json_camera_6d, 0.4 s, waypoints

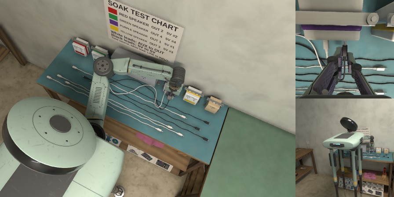R 137 -15 1302, -5 39 92, 91 39 -12, 10. Base. Camera 1225, 7 -43 -90
{"arm": {"position": [0.137, -0.015, 1.302], "rotation": [0.409, -0.831, 0.377, 0.911, 0.393, -0.122], "gripper": 0.010}, "base": [0.000, 0.000, 0.000]}

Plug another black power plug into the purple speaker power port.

{"arm": {"position": [0.137, -0.017, 1.302], "rotation": [0.412, -0.829, 0.377, 0.910, 0.396, -0.125], "gripper": 0.000}, "base": [0.000, 0.000, 0.000]}
